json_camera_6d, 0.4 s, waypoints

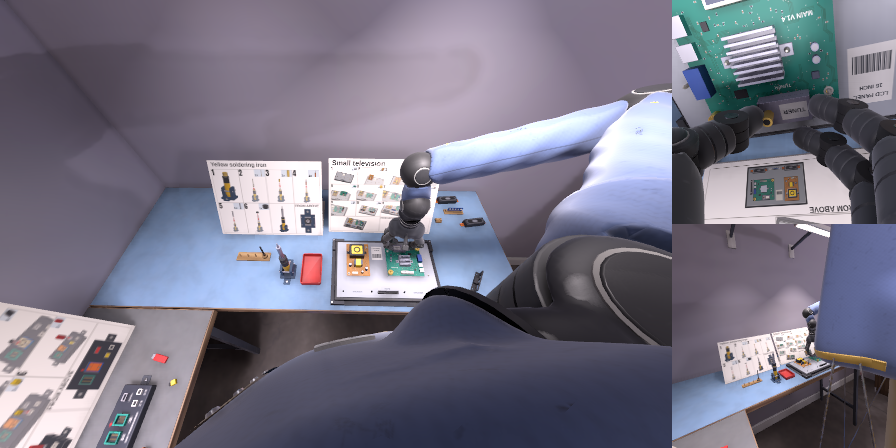R 239 78 832, 10 49 86, -95 -20 22, 30, tips 0 -28 177, 15 30 178, -15 19 176. Base. Head -22 54. Camera 1572, 0 -58 -81
{"arm": {"position": [0.239, 0.078, 0.832], "rotation": [-0.283, 0.846, -0.451, -0.954, -0.201, 0.222], "gripper": 0.030, "thumb": [0.000, -0.028, 0.177], "index": [0.015, 0.030, 0.178], "middle": [-0.015, 0.019, 0.176]}, "base": [0.000, 0.000, 0.000], "head": [-0.384, 0.944]}

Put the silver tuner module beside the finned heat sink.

{"arm": {"position": [0.238, 0.083, 0.840], "rotation": [-0.284, 0.846, -0.452, -0.954, -0.202, 0.221], "gripper": 0.017, "thumb": [0.000, -0.022, 0.175], "index": [0.015, 0.021, 0.176], "middle": [-0.015, 0.022, 0.176]}, "base": [0.000, 0.000, -0.001], "head": [-0.384, 0.944]}
